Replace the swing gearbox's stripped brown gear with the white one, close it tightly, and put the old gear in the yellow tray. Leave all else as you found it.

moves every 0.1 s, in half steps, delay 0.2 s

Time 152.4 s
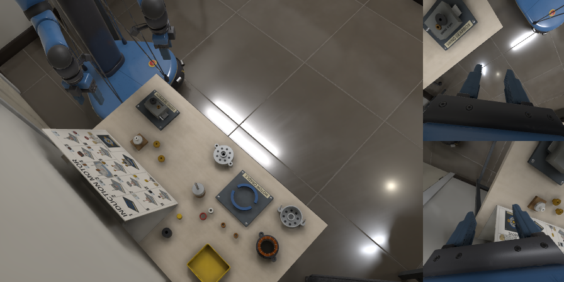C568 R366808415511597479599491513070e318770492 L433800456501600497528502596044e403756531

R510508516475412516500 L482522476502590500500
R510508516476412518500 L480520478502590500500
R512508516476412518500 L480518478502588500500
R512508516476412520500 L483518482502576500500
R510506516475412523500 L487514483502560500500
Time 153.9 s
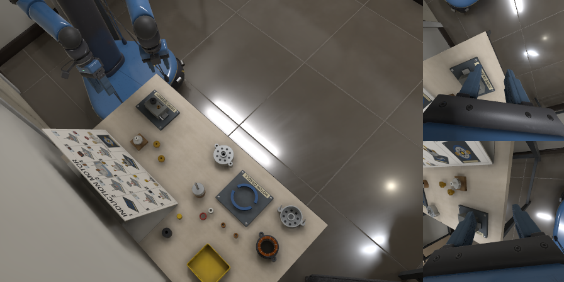C568 R375815428531583454416546527070e298765510 L427808448500600500598500520044e402752523

R511506518460424537500
R510506516460426537500
R510506516465434531500
R509504512471446526500
R506504507482466517500
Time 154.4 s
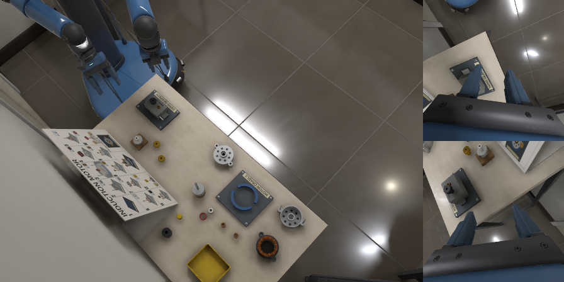C568 R378816433539576448413511451070e291763511 L427808448500600500598500520044e402752523

R503502503
hold
hold
R500498500500500500500 B501499499
B506495495
B514487489
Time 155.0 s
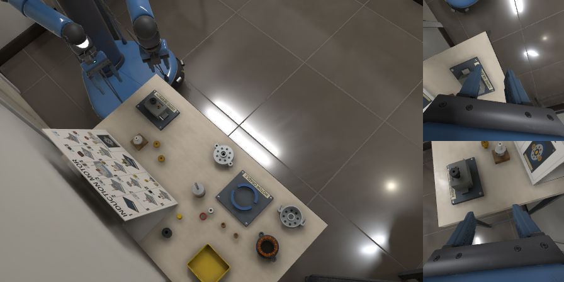C568 R379817434541574447421500438070e290763511 L426808447500600500598500520044e402752523

L501502496500500500500 B522479483
B527475479
B528475479
B523479482
R499498504 B515486488
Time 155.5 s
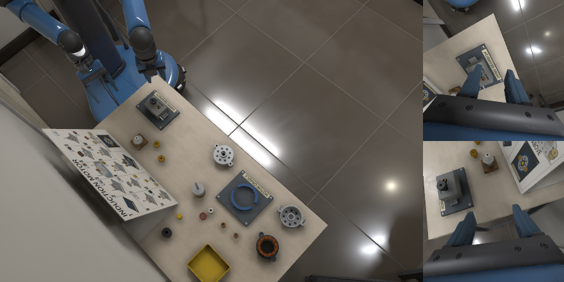C568 R374817415538574445418500443070e291763498 L423808425500600500599500514044e403752503

B505495495
hold
hold
hold
hold
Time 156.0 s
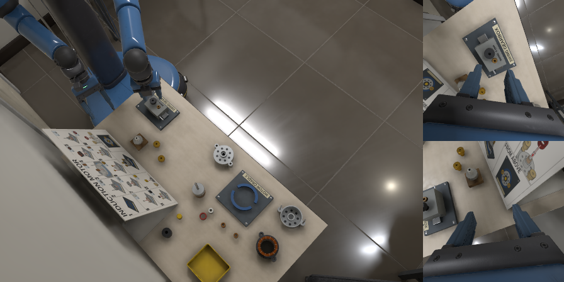C568 R372817410537574444416500445070e290763494 L421808419500600500599500512044e403752497

hold
hold
hold
hold
hold
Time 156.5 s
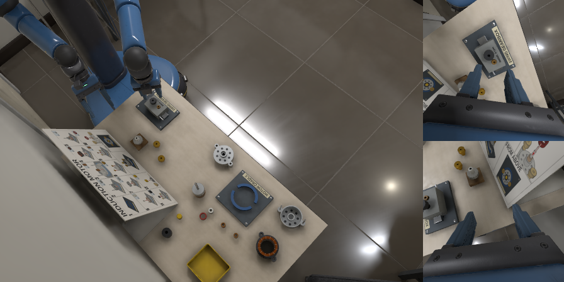C568 R372817409537574444416500445070e291763494 L421808418500600500599500512044e403752497

L493518506
L488538509500502500500
L483550513500504500500
L481554515500504500500
L488548511
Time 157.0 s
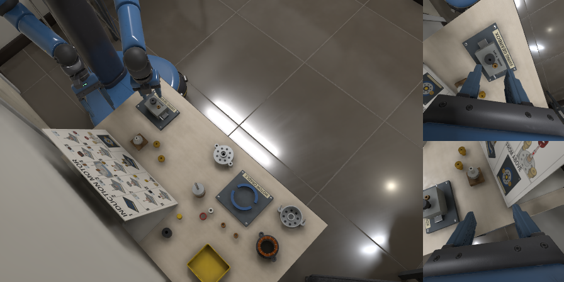C568 R372817410537574444416500445070e290763494 L419813421500600500599500511044e402754499

L497538505
L500526500
L500518498
L500510498
hold
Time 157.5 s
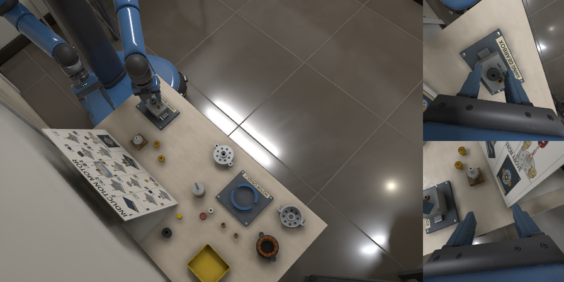C568 R372817410537574444416500445070e291763494 L417824422500600500600500509044e401754499

hold
hold
hold
L501500498500500500460
L501500498500500500460
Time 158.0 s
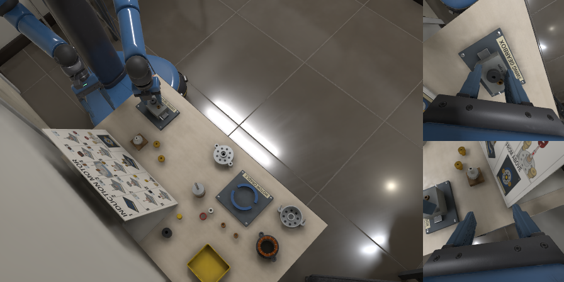C568 R372817410537574444416500445070e291763494 L417825422500600500600500509044e401754499

L500500500500500500460
hold
L500500500500500500470
hold
L500500500500492500500
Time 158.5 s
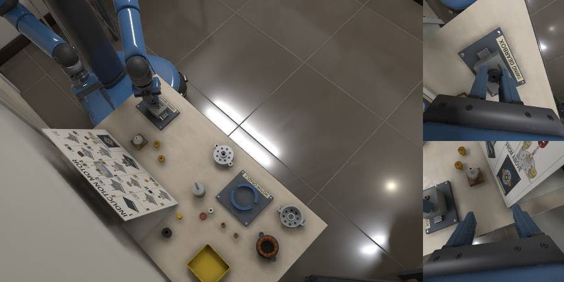C568 R372817409537574444416500445070e291763494 L417825422500600500600500509024e401754499

L500500500500452500500
L500498500500410500500
L500498500500392500500
L500498500500388500500
L500498500500388500500
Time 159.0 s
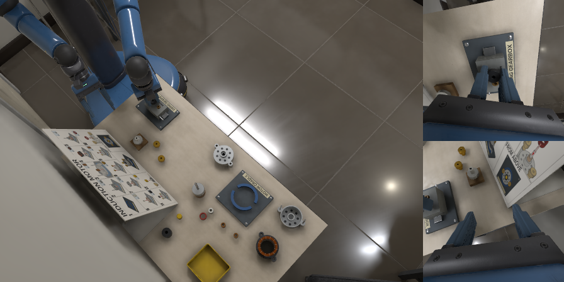C568 R372817409537574444416500445070e290763494 L417825422500600500579500562024e401754499

L500498500500388500500
L502498501498388500500
L502498501498388500500
L502498501500388500500
L500500502500388500500
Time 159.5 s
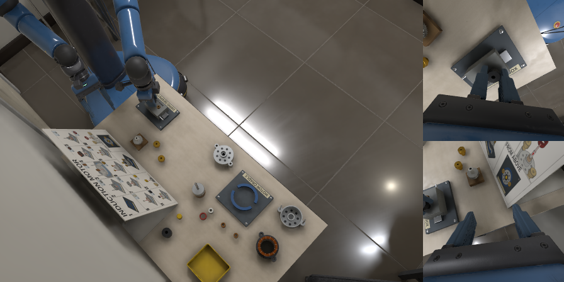C568 R372817409537574444416500445070e290763494 L417825421500600500483500598024e401754499

L501500504498388500500
L501498504498388500500
L501500504500388500500
L501500504500396500510
L501500504500436500507
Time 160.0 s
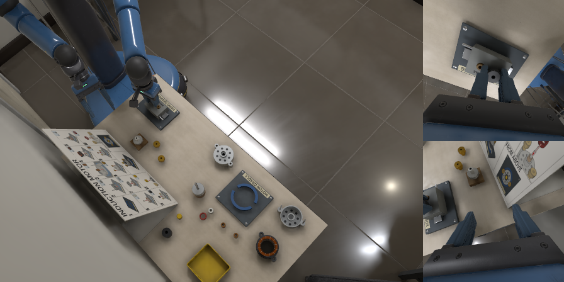C568 R372817409537574444416500445070e291763494 L417825421500600500405500531024e401754499

L499500504500478500500
hold
hold
L500498502
L500500500502508500500
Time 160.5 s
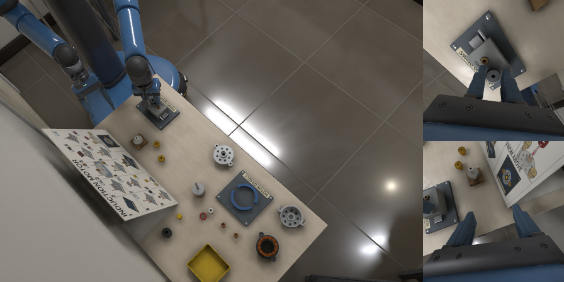C568 R372817410537574444416500445070e291763494 L417825422500600499400500503031e401754499

L500500500502550500500
L500500500500594500500
L500500500500612500500
L500498500500614500500
L500498500500616500500
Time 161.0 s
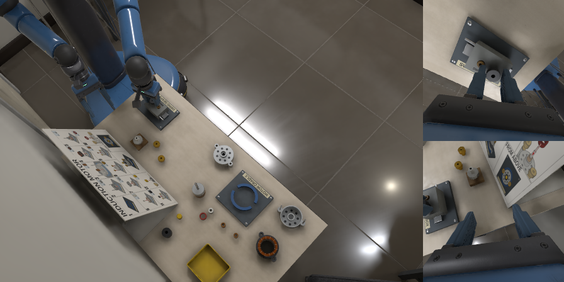C568 R372817409537574444416500445070e291763494 L417825422500600500419500559031e401754499

L500500502500616500500
L500500500500616500500
L500500500500616498500
L500500500500616498500
L498500500502616500500
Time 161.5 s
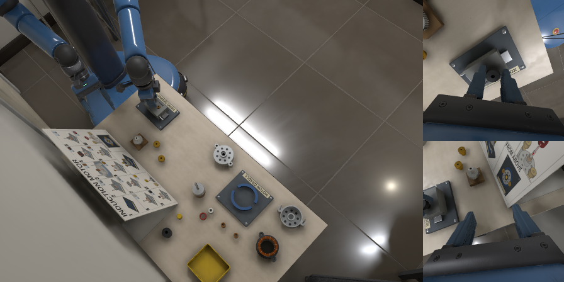C568 R372817409537574444416500445070e290763494 L417825422500600499517501598031e401754499

L500498500502616500500
L500498500500616500500
L500500500500616500500
L500500500500616498500
L500498500500616498500
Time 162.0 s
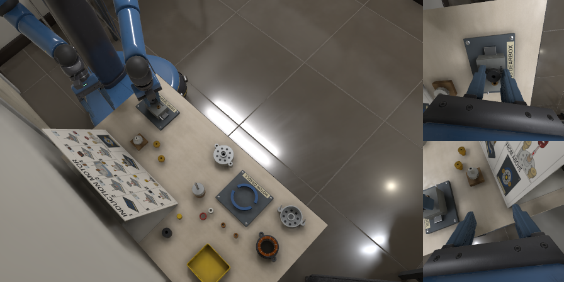C568 R372817409537574444416500445070e290763494 L417825422500600500599500517031e401754499

L500500502500616500500
L500500502502616500500
L500500500501616498500
L500500498500616498500
L500500500500616500500
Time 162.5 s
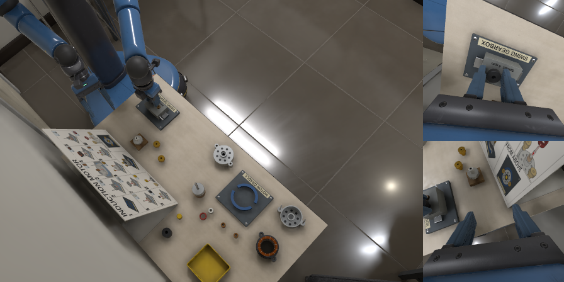C568 R372817410537574444416500445070e291763494 L417825422500600500567500426031e401754499

L500498502500616500500
L500498500500616500500
L500500500500616500500
L500500500500616498500
L500500500500616498500
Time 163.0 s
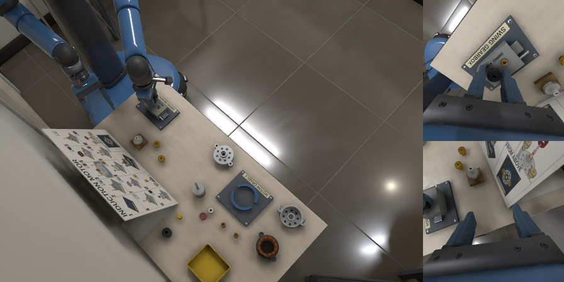C568 R372817410537574444416500445070e291763494 L417825422500600500463500407031e401754499

L498500500500608500484
L500500500500566500500
L500498500500524500500
hold
hold
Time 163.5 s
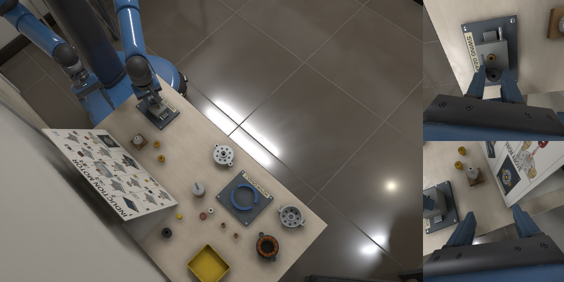C568 R372817409537574444416500445070e291763494 L417825422500600500409500458024e401754499

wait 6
L500496500
hold
hold
L500496500500450500500
L500496500500400500500
L500496500500386500500
L500496500500384500500
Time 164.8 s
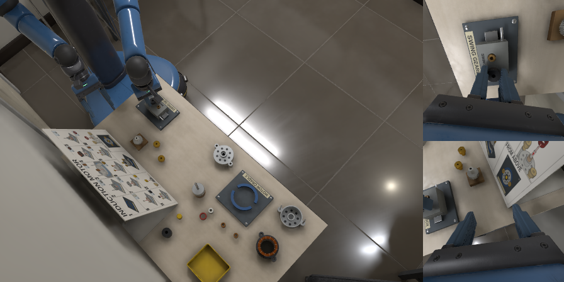C568 R372817409537574444416500445070e290763494 L417825422500600500424500435023e401754499

L500496500500384500500
L500496500498384500500
L500496502498384500500
L500496502499384502500
L500496502499384502500
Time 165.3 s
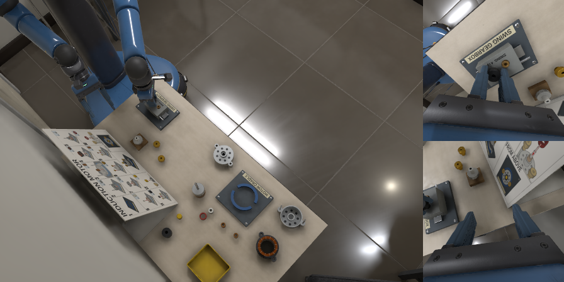C568 R372817409537574444416500445070e290763494 L417825421501600500524500403023e401754499

L500496502500384500500
L500496502500384500500
L500496502500382500500
L499496502500382500500
L499496502500384500500
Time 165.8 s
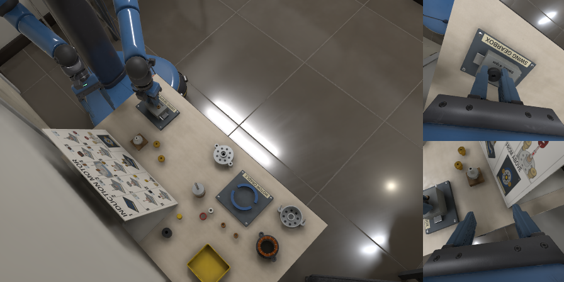C568 R372817409537574444416500445070e291763494 L417825421500600500600500491023e401754499

L499496502498386500500
L499496502498384500500
L499496502499384502500
L499496502499384502500
L499496502499384502500
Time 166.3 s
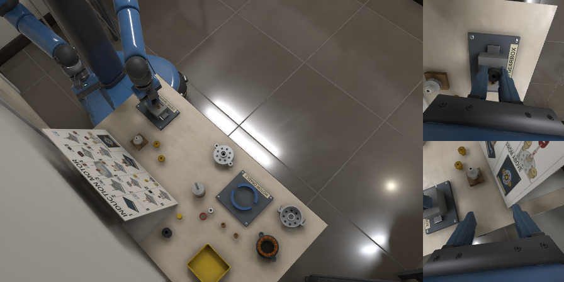C568 R372817409537574444416500445070e291763494 L417825421501600500561500579023e401754499

L497496503499382502500
L496496501499382502500
L496496501498384500500
L498496500498386500500
L498496500498384500500
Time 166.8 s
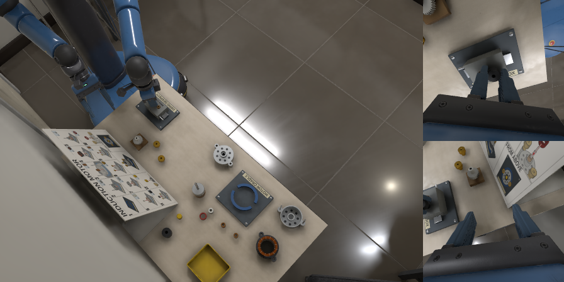C568 R372817409537574444416500445070e291763494 L417825422500600500455500589023e401754499

L498496500498384500500
L498496500498392500510
L498496500498432500508
hold
hold
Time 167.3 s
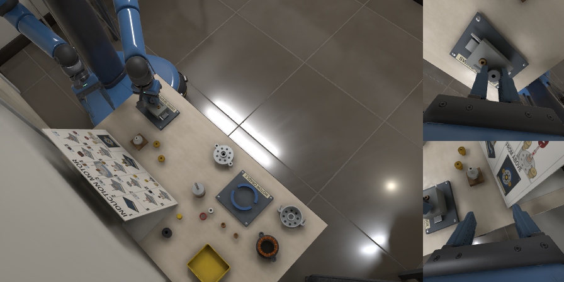C568 R372817409537574444416500445070e291763494 L417825422500600500400500507025e401754499

L500502502500508500500
L500502500500550500500
L500502500502594500500
L500500500502612500500
L500498500500616500500
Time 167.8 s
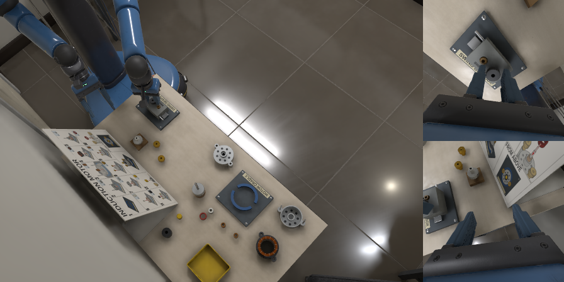C568 R372817410537574444416500445070e290763494 L417825422500600500404500529031e401754499

L500498500500616500500
L500500500500616500500
L500500500500616500500
L500498500500616498500
L500498500500616498500
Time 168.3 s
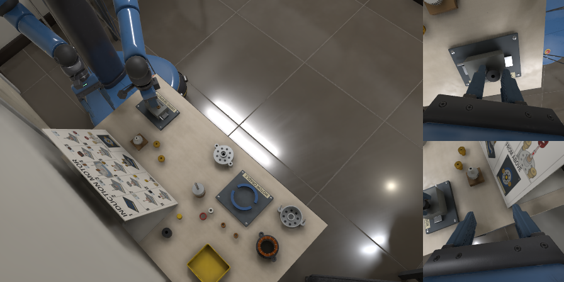C568 R372817410537574444416500445070e290763494 L417825422500600500495500600031e401754499

L500500502502616500500
L500500502502616500500
L500500500500616500500
L500500500500616500500
L500500500500616500500
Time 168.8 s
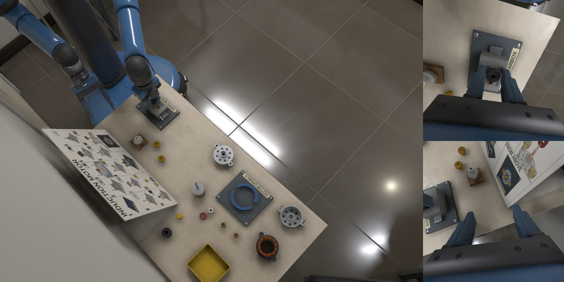C568 R372817410537574444416500445070e291763494 L417825422500600500582500558031e401754499

L500500500500616498500
L500498500500616498500
L498498500502616500500
L500500500502616500500
L500500500500616498500
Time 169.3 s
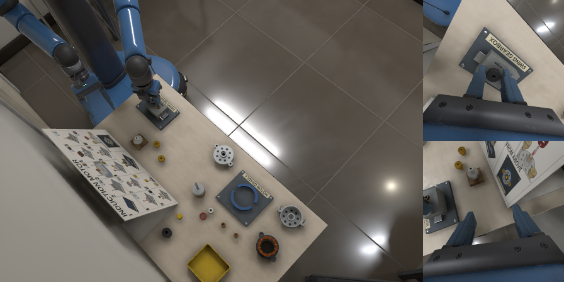C568 R372817410537574444416500445070e291763494 L417825422500600500588500452031e401754499

L500498500500616498500
L500500500500616500500
L500500500500616500500
L500500500500616500500
L500500500500616500500
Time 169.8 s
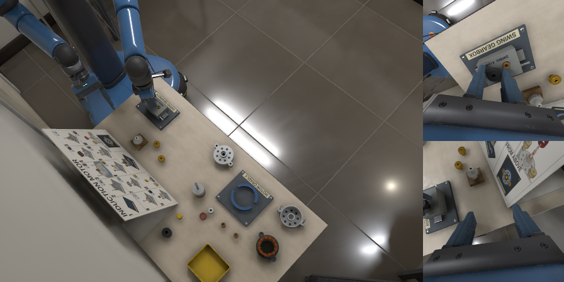C568 R372817410537574444416500445070e291763494 L417825422500600500495500400031e401754499

L500498500500616498500
L500498500500608498484
L499500502500566500500
L500500502500522500500
hold
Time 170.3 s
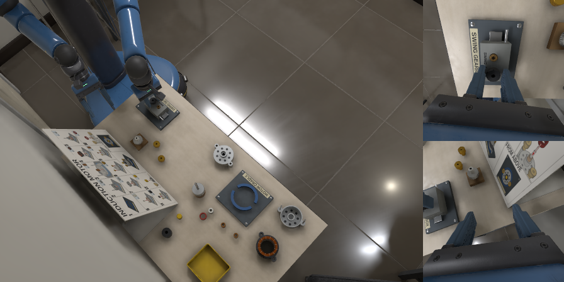C568 R372817409537574444416500445070e291763494 L417825422500600500411500454031e401754499

hold
L500500500500500500500
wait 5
L500502500
hold
hold
L500502500500450500500
L500502500500400500500
L500502500500386500500
